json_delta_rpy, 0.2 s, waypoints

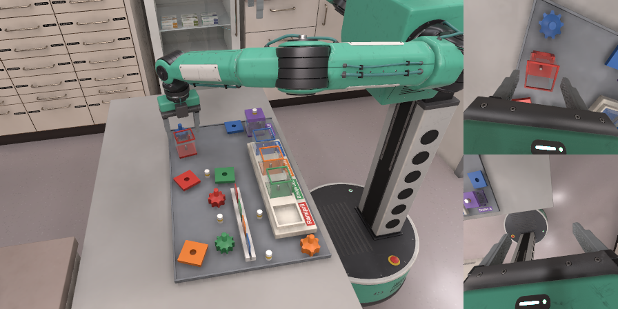R 416 -269 316, 0 0 -100, 0 -100 0, 110. L 713 45 89, 0 0 -100, -99 -14 0, 74. Base. Camera 709 896 716, -12 -74 -66, -98 19 -3

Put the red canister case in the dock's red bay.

{"right": {"position": {"x": 0.0, "y": 0.4, "z": 0.1}}, "left": {"position": {"x": 0.3, "y": 0.7, "z": -18.2}}, "base": {"forward": 0.0, "left": -0.1, "turn_left": 0.0}}
